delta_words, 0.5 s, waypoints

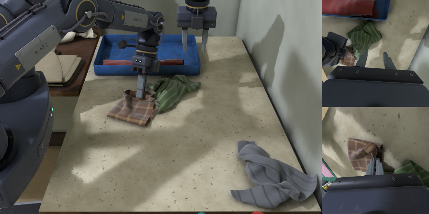R -64 586 875, -15 90 -41, 29 43 85, 4. L 102 449 928, 0 100 0, 100 0 -1, 46. Base. Camera 611, 0 59 81, 100 0 0

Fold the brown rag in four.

R left 2 up 1 tipaway 4 tipright 2 open 21 L right 0
